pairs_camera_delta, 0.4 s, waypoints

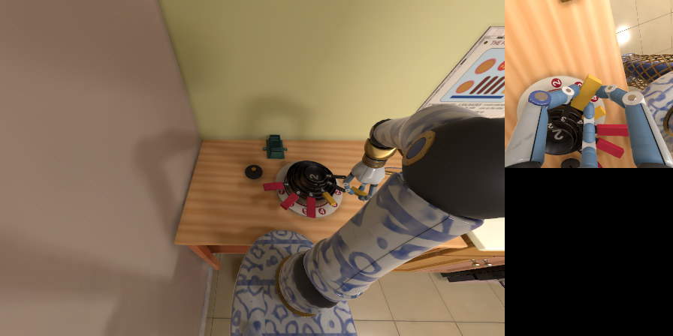R 386 90 615, 13 72 68, -76 51 -40, 25, tips 0 -24 147, 16 10 145, -16 10 145. Base. Head 0 52. Camera 707, 0 -62 -78

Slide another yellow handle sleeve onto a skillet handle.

position x=+13 y=+27 z=+19 rotation rx=-1.0 ry=-1.4 rz=-2.8 grip=-16 thumb thumb_x=+0 thumb_y=+19 thumb_z=-9 index index_x=-7 index_y=-14 index_z=-6 middle middle_x=+7 middle_y=-14 middle_z=-6 | base forward=+0 left=+0 turn_left=+0.0
